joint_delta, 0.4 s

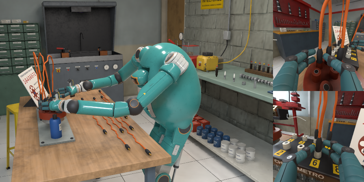R joints 28 52 -24 100 -6 -20 143, 635 -289 116, 96 23 -14, 25 -96 13, 18, tips 0 -17 145, 12 20 146, -12 16 147. L joints 60 22 -24 57 109 -33 17, 713 5 151, 58 -81 -10, -82 -58 -2, 19, tips 0 20 146, 12 -15 146, -12 -15 146. Torso joints 471. Base. Camera 754 1583 595, -33 -91 -25, -94 35 -1

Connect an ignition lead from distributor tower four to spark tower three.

R494503503507501498500504t500498500i500500500m500503500 L496505499509499500505503t500499500i500497500m500496500
